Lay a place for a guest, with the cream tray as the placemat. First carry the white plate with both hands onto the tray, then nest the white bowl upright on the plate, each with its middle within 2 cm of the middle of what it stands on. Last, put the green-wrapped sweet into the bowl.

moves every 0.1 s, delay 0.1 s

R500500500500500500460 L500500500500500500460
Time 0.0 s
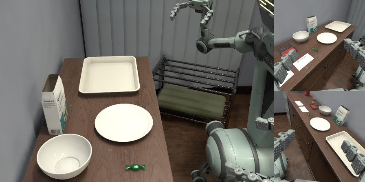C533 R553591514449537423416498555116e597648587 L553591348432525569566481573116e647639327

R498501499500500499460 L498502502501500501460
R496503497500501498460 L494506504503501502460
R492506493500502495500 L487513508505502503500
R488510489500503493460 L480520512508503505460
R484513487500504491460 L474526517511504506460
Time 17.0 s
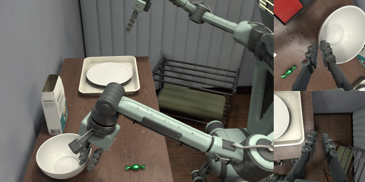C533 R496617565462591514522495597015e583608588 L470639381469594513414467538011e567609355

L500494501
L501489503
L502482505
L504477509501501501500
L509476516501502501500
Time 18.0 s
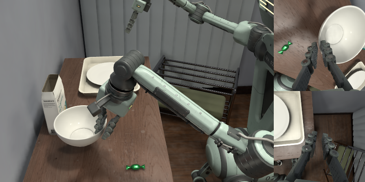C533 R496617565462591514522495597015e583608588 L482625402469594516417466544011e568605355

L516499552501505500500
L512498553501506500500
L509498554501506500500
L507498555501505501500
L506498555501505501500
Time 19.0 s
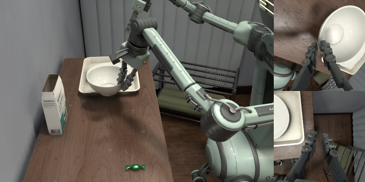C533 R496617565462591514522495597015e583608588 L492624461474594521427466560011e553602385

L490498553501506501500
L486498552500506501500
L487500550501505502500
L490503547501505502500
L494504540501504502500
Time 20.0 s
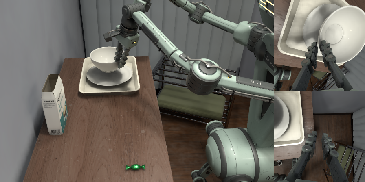C533 R496617565462591514522495597015e583608588 L487628501477594525437466570011e551598422

hold
hold
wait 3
L500499499
hold
hold
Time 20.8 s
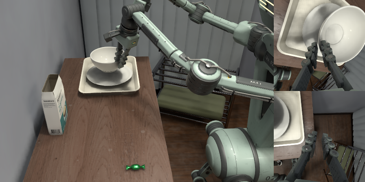C533 R496617565462591514522495597015e583608588 L487628500477594525437466570011e551598422

hold
L500502500
L499506499
L498510498
L499512498
L500512499501500501500
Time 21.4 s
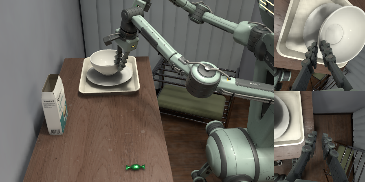C533 R496617565462591514522495597015e583608588 L487632500477594525437466570011e550600420

L500510499
L499506499
L500503500500500500523
L500501501
L500500501
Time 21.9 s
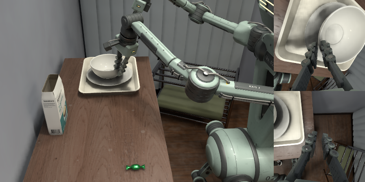C533 R496617565462591514522495597015e583608588 L487636500477594525437467570012e550602420

hold
hold
hold
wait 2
L501497499
L502492497
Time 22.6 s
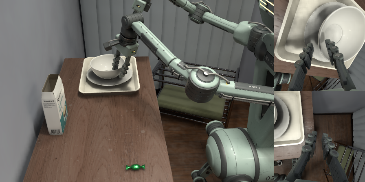C533 R496617565462591514522495597015e583608588 L487636500477594525437466570034e550602419

L504485494
L506481490500501500500
L508482482498502500500
L508485472497503501506
L509491462496506501500
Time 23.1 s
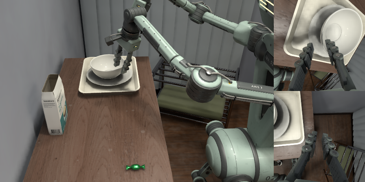C533 R496617565462591514522495597015e583608588 L490627491476594524439467572034e550599411

L509496453495507501500
L509500448494508502500
L510502446493509502500
L510503445493509502500
L510503445493508501500
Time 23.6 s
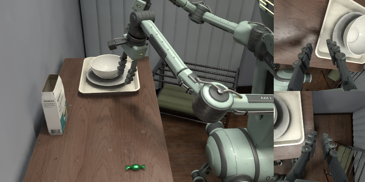C533 R496617565462591514522495597015e583608588 L494626466475595518452472583040e553600386

L510503445493508501500
L509503445493509501500
L509503445493509502500
L509503445493508502500
L510502445492508502500
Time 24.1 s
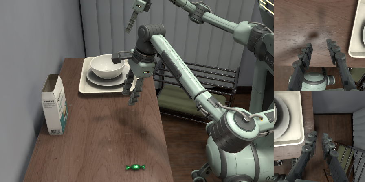C533 R496617565462591514522495597015e583608588 L498628436473596510467480592040e562603363

L510502446493508502500
L509503447493508501500
L509504447493508501500
L509507449493509502500
L509510453493508502500
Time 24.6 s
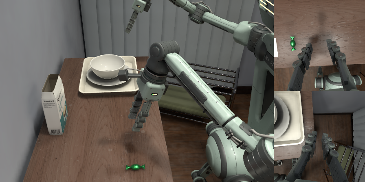C533 R496617565462591514522495597015e583608588 L503630403469595502485493599040e577605345

L507512461494507502500
L505513469495506501500
L504511478496504501500
L503507487497503501500
L502503494
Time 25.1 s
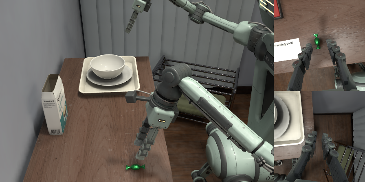C533 R496617565462591514522495597015e583608588 L506636388465594498495501600040e587608337

hold
hold
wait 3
L499501501
hold
hold
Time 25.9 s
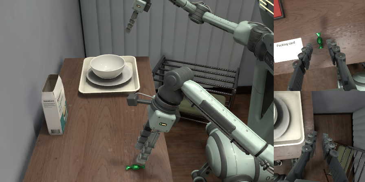C533 R496617565462591514522495597015e583608588 L506636388466594497495501600040e587609337

hold
L500504500
L499510499
L497517499
L495521499500501500500
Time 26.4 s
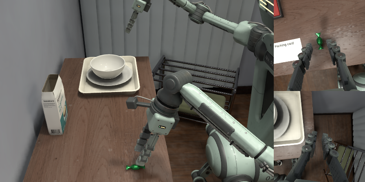C533 R496617565462591514522495597015e583608588 L505640388466594497495501600040e587610336

L495521499
L495517499500500500472
L497512499
L498507500
L499503500
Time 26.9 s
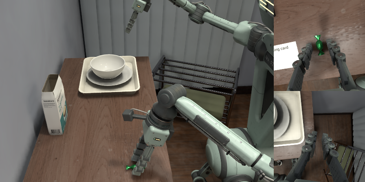C533 R496617565462591514522495597015e583608588 L503648387466594497496501600039e587613336

hold
hold
hold
L499495501
L499489502500500500493
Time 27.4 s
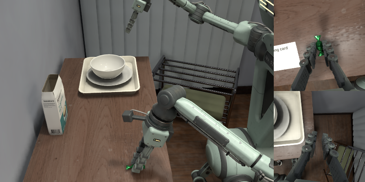C533 R496617565462591514522495597015e583608588 L503647388466594498496501600017e587613337

L499483507500501500500
L497479514500502500500
L494478523500504501500
L492479532500506501500
L490483541501508502500
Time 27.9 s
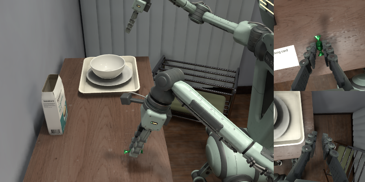C533 R496617565462591514522495597015e583608588 L500636400465594500503501600017e580609342

L489487548501510502500
L488490551501511502500
L488490551501511503500
L488490551501510503500
L488490551501510503500
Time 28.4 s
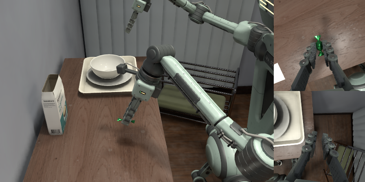C533 R496617565462591514522495597015e583608588 L495631425462592508521500598017e566606357

L488490551501511502500
L488490551502511502500
L489490551502510503500
L489490550501510503500
L488490551501511503500
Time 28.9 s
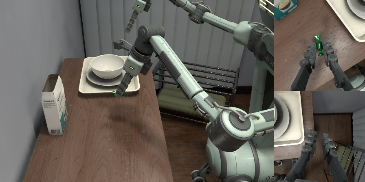C533 R496617565462591514522495597015e583608588 L489625453462591517540499592017e555602377

L488490551501511503500
L488491550501510503500
L489492550502510503500
L489495549502511503500
L489498548501511503500
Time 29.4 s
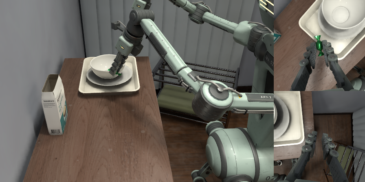C533 R496617565462591514522495597015e583608588 L484621481463589527558499581017e550599399

L488502547501510503500
L489504546501510503500
L490505540501509502500
L492504534501508502500
L494503524501505502500
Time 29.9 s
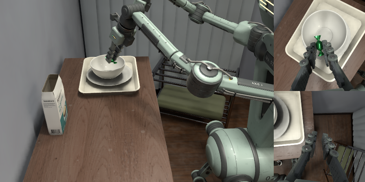C533 R496617565462591514522495597015e583608588 L479623505466587535572501570017e551597422

L496502515501503502500
L497501506
hold
hold
hold
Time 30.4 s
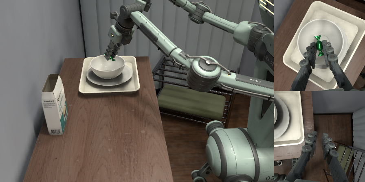C533 R496617565462591514522495597015e583608588 L478624509465586536574501568017e552597425

L500500500
hold
L500503501
L499507501
L497515503
L495523504
L494528505
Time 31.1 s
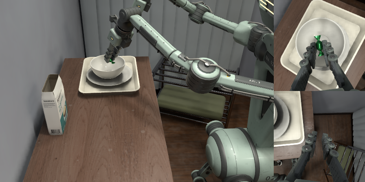C533 R496617565462591514522495597015e583608588 L476631510465587536574501568017e551600426

L495529506
L496526505
L497521503
L499514501
L500508500
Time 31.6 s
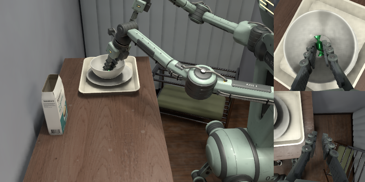C533 R496617565462591514522495597015e583608588 L475643513465586536574501568017e551607427

L500504500500500500511
hold
L500500500
hold
hold
